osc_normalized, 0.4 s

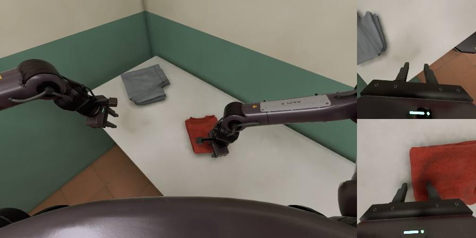R 387 -164 16, 10 2 -99, 98 19 10, 50. L 457 276 162, 26 -14 -96, -97 -1 -26, 40. Base. Head 0 54. Camera 127 1 637, 58 0 -81, 0 -100 0

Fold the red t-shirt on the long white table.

[0.002, 0.000, -0.001, 0.000, 0.000, 0.000, 0.51, 0.000, 0.000, 0.000, 0.000, 0.000, 0.000, 0.28, 0.000, 0.000, 0.000, 0.000, 0.000]
